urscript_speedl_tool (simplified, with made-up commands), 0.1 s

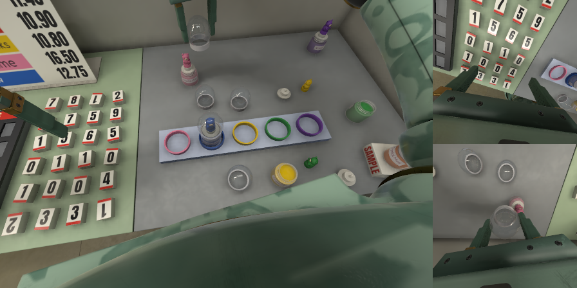R -43 242 400, 0 100 0, -92 0 -38, 57. L -315 229 108, 0 100 1, 96 0 29, 110. Base. Camera 1192, 0 92 40, 100 0 0

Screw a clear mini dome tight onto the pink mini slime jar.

right: speedl(in_tool([-0.011, 0.079, 0.018, 0.00, 0.00, -1.48]), a=5)
right: rq_move(146)
left: speedl(in_tool([0.000, 0.000, 0.000, 0.00, 0.00, 0.00]), a=5)
left: rq_move(0)
set_base([0.000, 0.000, 0.00])
